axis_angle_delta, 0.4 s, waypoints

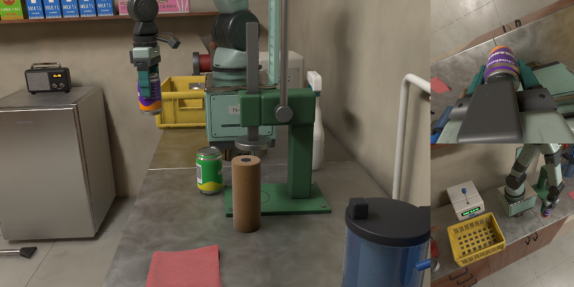R 255 98 1114, 0 0 -100, -17 -98 0, 67. Camera 66 1238 1338, 1 -94 -33, -100 1 -4

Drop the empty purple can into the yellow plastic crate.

position: -1.4 -12.1 8.8; rotation: -0.01 0.01 -1.00 13.3; gripper: 6.4
